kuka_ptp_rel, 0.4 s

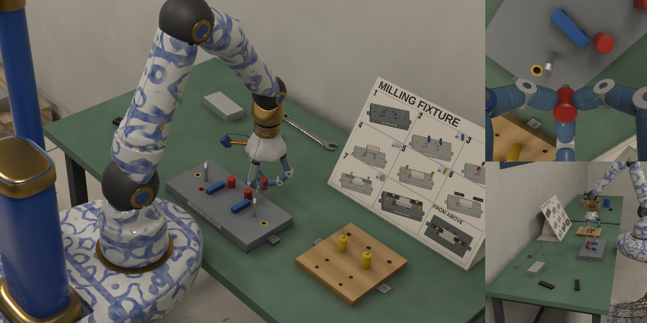R joints 11 16 9 127 -5 37 -12, 413 -17 112, 1 0 -100, 97 23 1, 15, tips 0 -16 132, 13 7 132, -13 7 132. Torso joints 575. Base. Camera -577 -969 1196, 56 58 -60, 74 -67 4

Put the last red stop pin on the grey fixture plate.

PTP_REL {A1 -10.11, A2 -1.13, A3 7.99, A4 5.03, A5 -3.49, A6 -3.35, A7 -1.83}
GRIP(0.0)
